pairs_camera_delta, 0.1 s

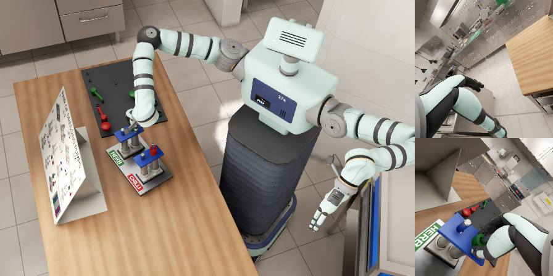R -286 -44 1733, -7 58 81, -52 -71 47, 23, tips 14 20 105, 18 56 106, 3 55 106. L 335 228 1321, -6 59 80, 62 -61 50, 81, tips 13 10 103, 18 -89 104, 3 -90 105. Base. Camera 1544, 6 -59 -81

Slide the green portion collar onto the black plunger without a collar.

R: position x=-3 y=-13 z=-16 rotation rx=+0.1 ry=-0.6 rz=-0.8 grip=+13 thumb thumb_x=-1 thumb_y=-8 thumb_z=+0 index index_x=+0 index_y=+9 index_z=+0 middle middle_x=+0 middle_y=+10 middle_z=+0 | L: position x=+0 y=+0 z=+0
